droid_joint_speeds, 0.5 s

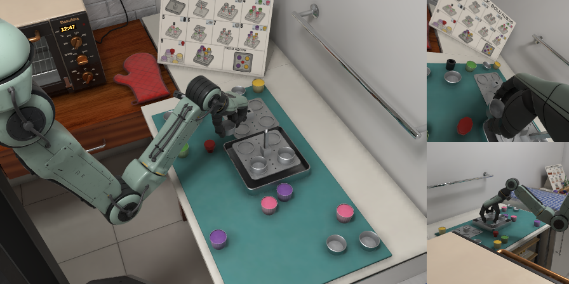R joints -32 12 115 9 -91 -12, 502 327 897, 0 0 -100, 68 73 0, 38, tips 19 27 148, 31 85 150, 7 83 150, -13 49 71. Torso joints 623. Camera 385 -657 1866, 5 69 -72, 99 -13 -6

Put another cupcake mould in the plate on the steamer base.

[0.36, 0.11, -0.12, 0.36, -0.11, -0.47, 0.80, 0.001, 0.002, 0.000, 0.000, 0.000, 0.000, 0.000, 0.000, 0.000, 0.000, 0.004, -0.006, 0.000]
